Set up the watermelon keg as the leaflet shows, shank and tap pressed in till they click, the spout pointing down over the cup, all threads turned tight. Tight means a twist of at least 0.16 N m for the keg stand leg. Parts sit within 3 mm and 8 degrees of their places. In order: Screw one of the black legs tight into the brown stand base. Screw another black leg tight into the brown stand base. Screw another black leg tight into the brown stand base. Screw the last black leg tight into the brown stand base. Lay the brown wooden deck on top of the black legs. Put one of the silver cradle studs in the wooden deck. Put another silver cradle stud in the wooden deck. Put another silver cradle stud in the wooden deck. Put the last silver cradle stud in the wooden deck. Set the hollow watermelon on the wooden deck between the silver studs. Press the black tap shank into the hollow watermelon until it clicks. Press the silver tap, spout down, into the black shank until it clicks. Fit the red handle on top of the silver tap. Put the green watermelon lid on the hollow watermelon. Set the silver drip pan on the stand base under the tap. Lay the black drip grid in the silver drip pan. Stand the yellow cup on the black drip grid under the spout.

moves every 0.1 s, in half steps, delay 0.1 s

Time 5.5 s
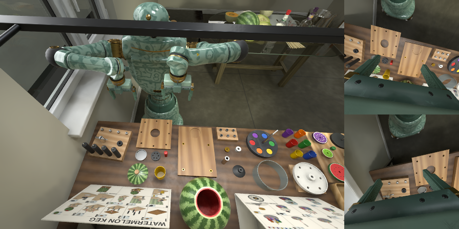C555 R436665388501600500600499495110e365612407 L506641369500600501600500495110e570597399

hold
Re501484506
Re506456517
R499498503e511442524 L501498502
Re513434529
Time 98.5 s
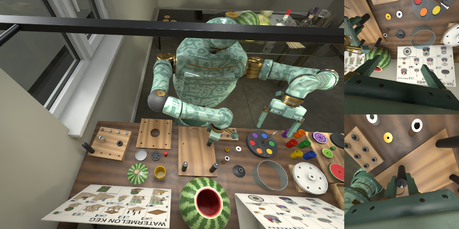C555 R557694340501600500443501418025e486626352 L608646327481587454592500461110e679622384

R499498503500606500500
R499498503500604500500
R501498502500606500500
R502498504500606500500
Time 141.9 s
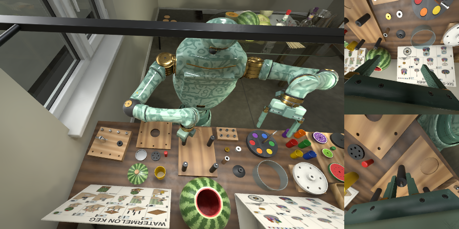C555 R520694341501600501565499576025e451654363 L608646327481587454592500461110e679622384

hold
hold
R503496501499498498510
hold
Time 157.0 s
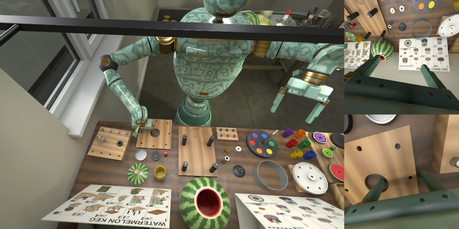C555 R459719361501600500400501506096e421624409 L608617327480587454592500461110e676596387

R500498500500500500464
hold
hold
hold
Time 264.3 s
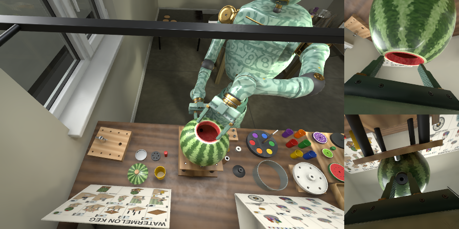C555 R537672349496500400600499496031e563675471 L535637324444568452567502425093e636608359

R497500495
R499500498
R498500501 L501538493
hold
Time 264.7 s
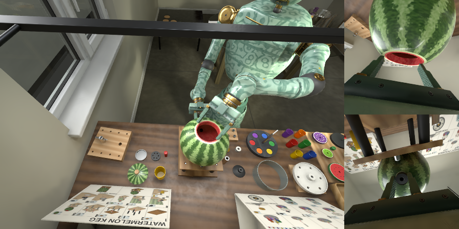C555 R537672349496500400600499496031e563675471 L535637324445568452567502426092e636608359

hold
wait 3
R498502496
hold
hold
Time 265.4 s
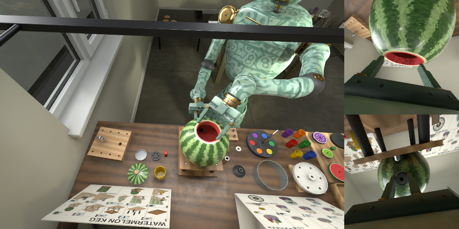C555 R537672349496500400600499496031e563675471 L535637324445568452567502426092e636608359

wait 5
R498502496500500500519
hold
hold
hold
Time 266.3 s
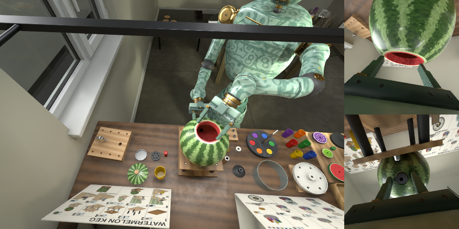C555 R537672349496500400600500496050e563675471 L535637324445568452567502426092e636608359

R496504502 L499536494
R498502519 L499524494
R499498540503500501500 L500510496
R495490560513498500500 L501488497
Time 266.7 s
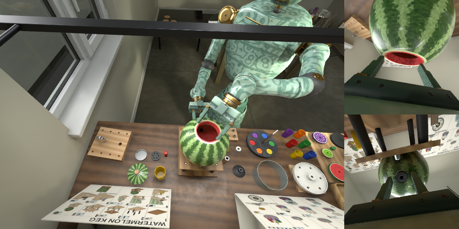C555 R537672353496501400600500496050e564678476 L535637324446570453567502426092e636607359

R485478568529494500500 L502468499
R469466567545490501500 L503458501
R461458562556488503500 L502470504
R463456559561488503500e374430508
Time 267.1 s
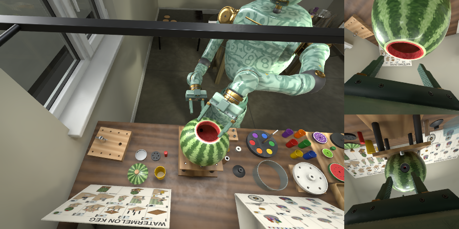C555 R531665368503531405600501503050e553676483 L535630324447571453567500426092e634604360

R473458561563488504500 L500498500
R490456564562488506500
R511454566563488508500
R529454568562488511500e416374480
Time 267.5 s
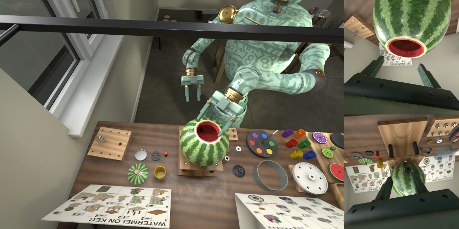C555 R530655381508570429599502513050e529654482 L535630324448571453567500426092e634603360

R541456569562488511500e431364475
R546456571562488511500
R550452569562488511500e471362461
R549450568561488512500e486360460
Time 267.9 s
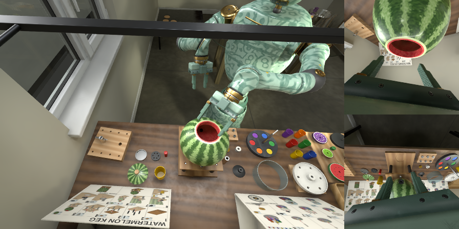C555 R540645396505594467597503524050e517626475 L535630323448571453567500426092e634604360

R542452562555490510500e500370467
R532462549541492507500e507404477
R521474532527496505500
R509488515514498502500
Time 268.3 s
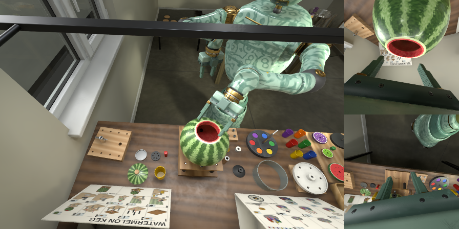C555 R548637406499600497595501530050e518605470 L535630324448571453567500426092e634604360

hold
hold
R503498501
hold
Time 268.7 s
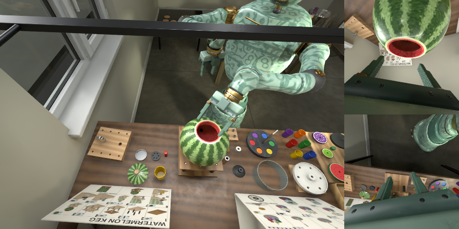C555 R548636406499600500595501530050e519604469 L535630323448571453567500426092e634604360

B501499500
B503498500
B504497500
B504496500
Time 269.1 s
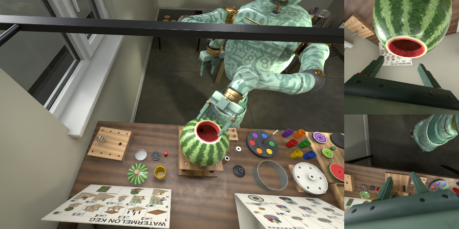C555 R547636406499600500595501531050e517604469 L534630323448571453567500426092e633604360

B506496500
B507495500
B508493500
B510493500
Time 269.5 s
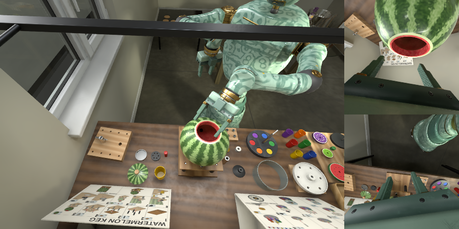C555 R543636405499600500595501531050e514604468 L530630322448571453567500426092e629604359

B511492500
B511491500
B512490500
B514490499
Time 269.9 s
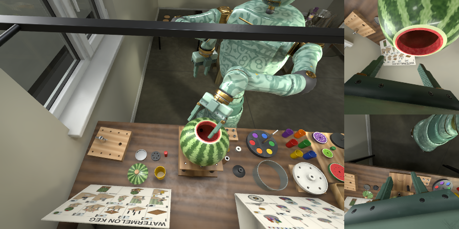C555 R537636404499600500595501531050e507604467 L524630321448571453567500426092e623604358

B515489500
B516488500
B516487500
B517487500
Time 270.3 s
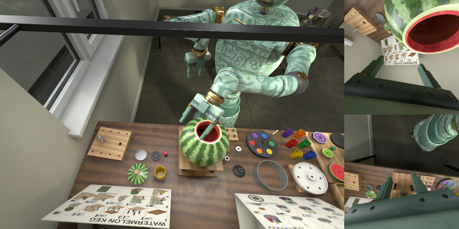C555 R528636403499600500595501530050e499604466 L515630320448571453567500426092e614604356

B518486500
B519485500
L500500500 B520485500
B520484499
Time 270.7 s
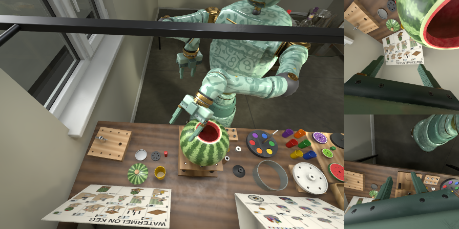C555 R517636401500600500595501530050e488604464 L505630318448571453567500426092e604604354

B521484499
B522484500
B522483500
B523482500
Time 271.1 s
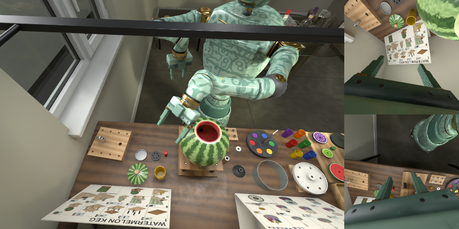C555 R506636399499600500595501530050e476604462 L493630316448571453567500426092e592604352

B523482500
B523482500
B524482500
B524482500
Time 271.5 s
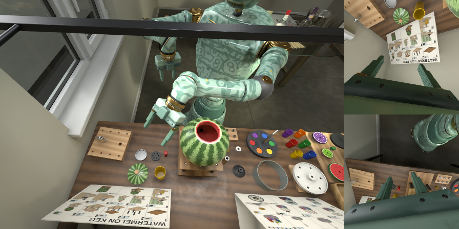C555 R493636397499600500595501530050e463604459 L480630314448571453567500426092e579604350

B524481499
B524481499
B525481500
B525481500
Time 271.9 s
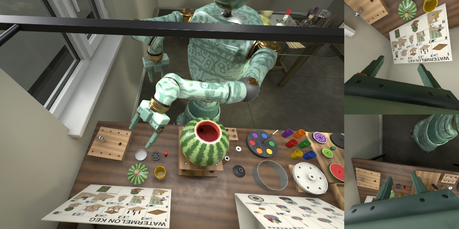C555 R479636394499600500595501530050e450604457 L466630311447571453567500426092e565604348

B524481500
B524482500
B524482500
B524481500
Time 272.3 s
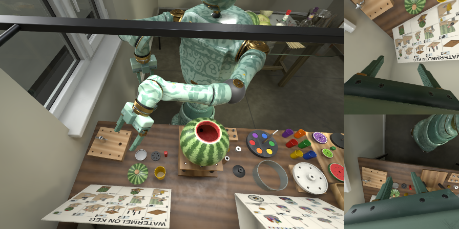C555 R466636392499600500595501530050e436604455 L452630309447571453567500426092e552604345

B524481500
B524482499
B523483499
B522483500
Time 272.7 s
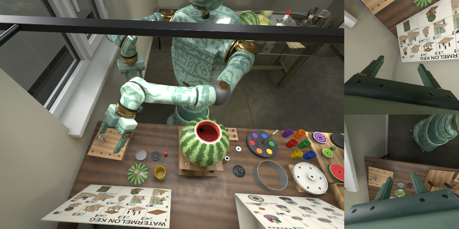C555 R452636390500600500595501530050e423604453 L439630307447571453567500426092e538604343

B522483500
B522483500
B521484500
B520484500
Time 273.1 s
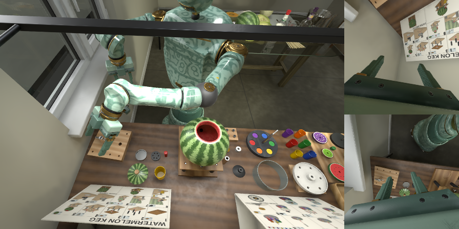C555 R440636387500600500595500530050e411604450 L427630304447571453567500426092e526604341

B520485500
B519486500
B518486500
B517486500
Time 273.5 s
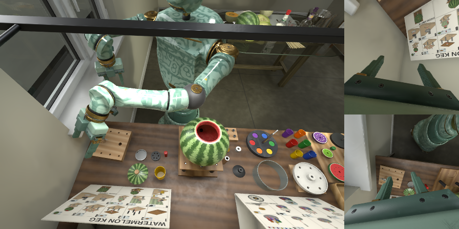C555 R430636385500600500595501530050e401604448 L416630302447571453567500426092e516604339

B517487499
B516488499
B514489500
B513490500
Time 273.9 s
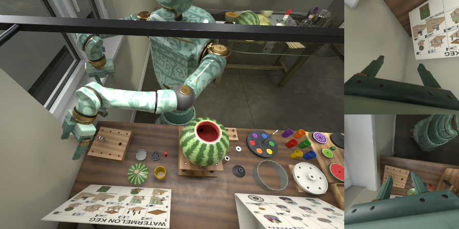C555 R421636384500600500595500530050e392604447 L407630301447571453567500425092e507604337

B513491500
B512491500
B510492500
B509493500
